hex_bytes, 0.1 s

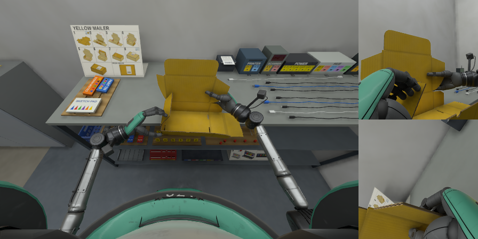R 133 367 428, -96 -14 26, 22 25 94, 0, tips 16 41 124, 22 53 121, 1 57 127, -14 62 123, -27 67 110. L -73 407 274, 88 46 11, -27 67 -69, 70, tips 15 -4 124, 21 -89 125, 4 -89 125, -13 -90 121, -27 -90 109. Base. Head 0 50. Camera 1360, 0 80 60, 100 0 0

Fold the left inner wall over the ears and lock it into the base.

800800800800800800FFF8008008008008008008008008008008008008008008007F88008277B1783864442800800800800800800800800800800800800800800800800800800800800
